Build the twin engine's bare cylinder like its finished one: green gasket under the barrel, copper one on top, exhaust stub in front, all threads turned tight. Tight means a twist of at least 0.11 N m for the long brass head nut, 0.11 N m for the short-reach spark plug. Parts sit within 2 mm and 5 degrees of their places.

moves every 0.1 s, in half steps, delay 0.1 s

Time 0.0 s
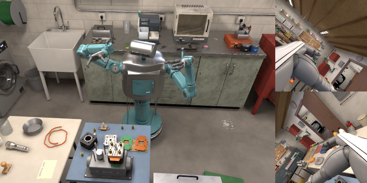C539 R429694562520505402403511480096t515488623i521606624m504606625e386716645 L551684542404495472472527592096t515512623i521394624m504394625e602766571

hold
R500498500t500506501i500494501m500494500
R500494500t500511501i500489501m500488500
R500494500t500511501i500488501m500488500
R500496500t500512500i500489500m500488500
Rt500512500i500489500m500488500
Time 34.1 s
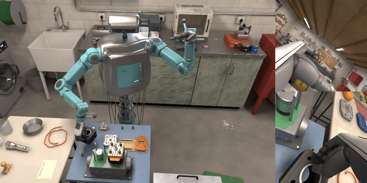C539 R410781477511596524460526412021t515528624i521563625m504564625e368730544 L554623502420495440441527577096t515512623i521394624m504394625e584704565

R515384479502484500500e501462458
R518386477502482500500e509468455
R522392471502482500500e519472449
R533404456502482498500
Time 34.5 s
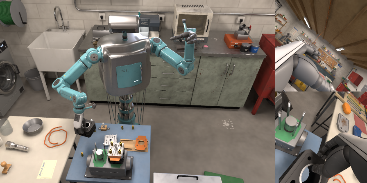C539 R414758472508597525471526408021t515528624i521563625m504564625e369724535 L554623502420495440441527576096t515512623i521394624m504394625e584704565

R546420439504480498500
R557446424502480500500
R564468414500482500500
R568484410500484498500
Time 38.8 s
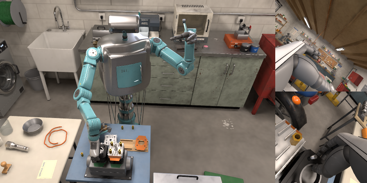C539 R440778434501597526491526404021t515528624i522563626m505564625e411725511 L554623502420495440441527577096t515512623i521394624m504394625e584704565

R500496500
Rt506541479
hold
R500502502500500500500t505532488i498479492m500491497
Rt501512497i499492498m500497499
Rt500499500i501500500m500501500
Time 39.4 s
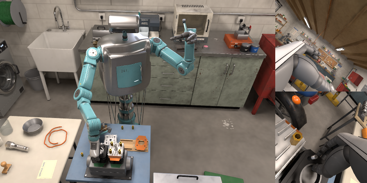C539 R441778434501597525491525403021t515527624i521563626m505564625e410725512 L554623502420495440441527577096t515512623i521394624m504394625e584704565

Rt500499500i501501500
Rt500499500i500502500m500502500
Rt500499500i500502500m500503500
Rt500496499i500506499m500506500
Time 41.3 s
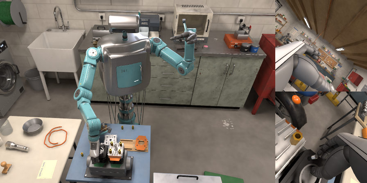C539 R441778434501597526491526404035t515522624i521572625m504571625e411725511 L554623502420495440441527577096t515512623i521394624m504394625e584704565

R500498500t500502500i500497500m500498500
R500478500t500504500i500495500m500495500
R500454500t500504500i500495500
R500432500502494500500t500504500i500495500m500495500
R500420500504486500500t500504500i500496500m500496500
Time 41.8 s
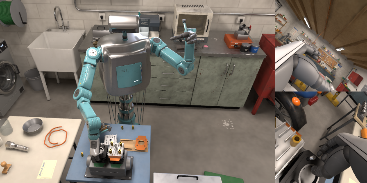C539 R441772434501597526491526404026t515526624i521567625m504567625e410722510 L554623502420495440441527577096t515512623i521394624m504394625e584704565

R508408507506470500500t500504500e487458483
R523406520508454501500t500503499i500497499
R547430545510442501500t501512497i500491498m500496499
R570464569512436503500t500501500i500499500m500499500
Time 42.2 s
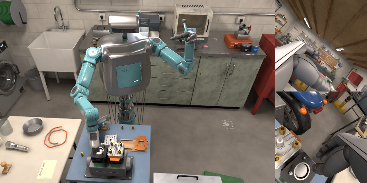C539 R444753437493595529516530406017t516531624i521562625m504563625e408715507 L554623502420495440441527577096t515512623i521394624m504394625e584704565

R579488579512434505500t500507499i500496499m500498499
R577498577512434505500t499495502i500505501m500502501
R573504575512434507500
R571504573512432507500
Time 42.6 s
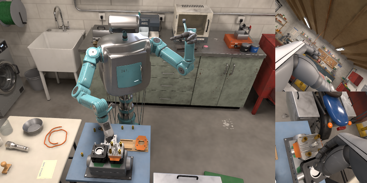C539 R459750453476593529556538426013t515534624i521561625m504562625e412718508 L554623502420495440441527577096t515512623i521394624m504394625e584704565

R567502571509432509500
R566500569507434509500t500499500
R566500569505434510500
R564502568505434510500
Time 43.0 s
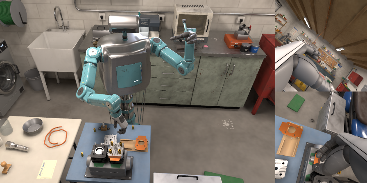C539 R472751467458589517581546463018t515531625i521563625m504563626e421718507 L554623502420495440441527577096t515512623i521394624m504394625e584704565

R564502568503434510500e538484495
R562504568503434510500e535472490
R558512566501434512500e538476495
R556524566499432512500e546494503
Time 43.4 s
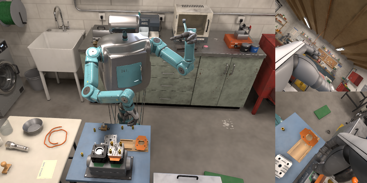C539 R485751481447585495584553506018t515530624i521563625m504563626e429714506 L554623502420495440441527576096t515512623i521394624m504394625e584704565

R552538564497434510500
R548554559497434510500e541508513
R539570549495434510500e533506510
R531580540493434510500e527516514
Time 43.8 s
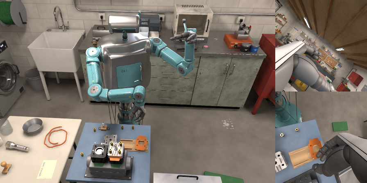C539 R496760492449580467567561543018t515530624i521563625m504563626e438715508 L554623502420495440441527577096t515512623i521394624m504394625e584704565

R526592538493434508500e521530519
R524598536492434505500
R524606536490434503500
R524610536490438503500
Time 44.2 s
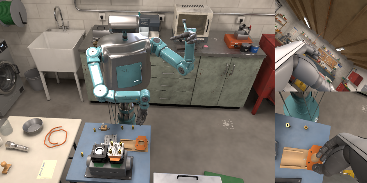C539 R502780499467574442536567565018t515530624i521563625m504563626e443723513 L554623502420495440441527577096t515512623i521394624m504394625e584704565

R522604532492446503500e516546535
R516592525494458502500
R509570515496474500500
R502550506498488500500
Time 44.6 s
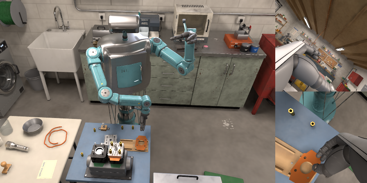C539 R507801505489570430510571569018t515530624i521563625m504563626e446731520 L554623502420495440441527577096t515512623i521394624m504394625e584704565

R500526502500496500500
hold
R500500498
hold
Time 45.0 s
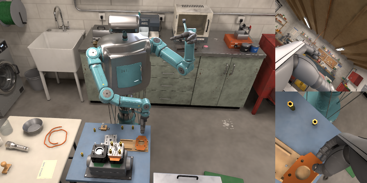C539 R508805505491570429508572569018t515530624i521563625m504563626e447732521 L554623502420495440441527577096t515512623i521394624m504394625e584704565

R500502500
R500518500502500498500
R500536498
R498542498
